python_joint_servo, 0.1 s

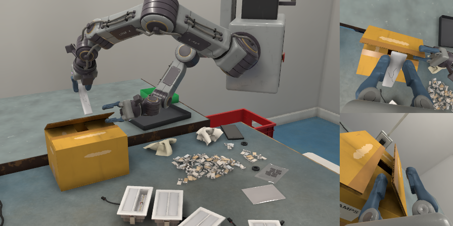R joints 75 -7 33 58 -48 34 43, 505 116 191, 71 70 0, 35 -35 87, 34. L joints 132 37 30 86 18 -30 -72, 532 230 327, 41 -42 -81, -71 -70 0, 23. Torso joints 538. Base. Camera -74 1242 672, 27 -89 -36, -96 -29 -1
right.servo_j([1.306, -0.115, 0.580, 1.017, -0.835, 0.587, 0.756])
right.gripper.move(0.034)
left.servo_j([2.309, 0.645, 0.525, 1.501, 0.322, -0.524, -1.250])
left.gripper.move(0.023)
torso.move(0.538)
base.move(0.000, 0.000, 0.000)

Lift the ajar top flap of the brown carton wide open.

right.gripper.move(0.000)
left.gripper.move(0.020)
